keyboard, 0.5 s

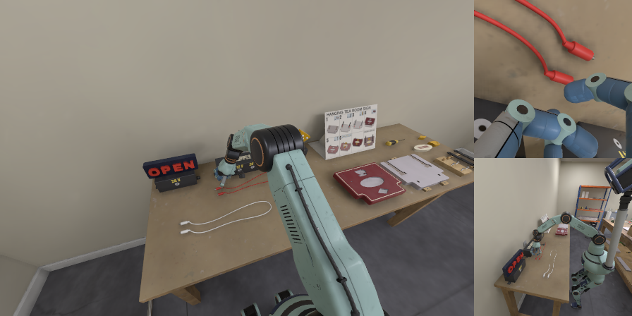R -80 667 537, -31 94 -14, -86 -34 -38, 29, tips 0 28 99, 17 10 132, -17 10 132. Base. Camera 709, 0 67 74, 100 0 0

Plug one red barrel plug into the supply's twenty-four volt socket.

> a2 f39 s2 e1 thumb 0 0 -1
